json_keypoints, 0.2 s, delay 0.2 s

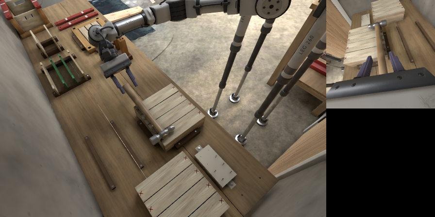R 801 -146 137, 0 79 -61, 100 1 1, 48. Base. Camera 932 329 686, -27 -47 -84, -81 59 -7
{"arm": {"points": [801.1, -241.2, 210.0, 767.0, -146.3, 136.7, 834.9, -145.9, 137.1]}, "base": [0.0, 0.0, 0.000]}

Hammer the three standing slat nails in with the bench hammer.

{"arm": {"points": [799.3, -232.7, 188.9, 765.3, -137.9, 115.4, 833.3, -137.7, 115.7]}, "base": [0.0, -0.1, 0.000]}
